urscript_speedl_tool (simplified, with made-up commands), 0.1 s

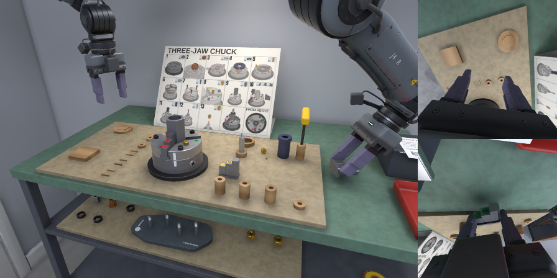R 312 337 557, -57 82 3, -3 2 -100, 48. L -292 222 776, 0 100 0, 69 0 73, 62. Base. Camera 382, -1 43 90, 100 2 0

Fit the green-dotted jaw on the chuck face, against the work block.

right: speedl(in_tool([-0.088, 0.059, 0.002, -0.18, 0.96, -0.46]), a=5)
right: rq_move(153)
left: speedl(in_tool([0.000, 0.000, 0.000, 0.00, 0.00, 0.00]), a=5)
left: rq_move(87)
set_base([0.000, 0.000, 0.00])
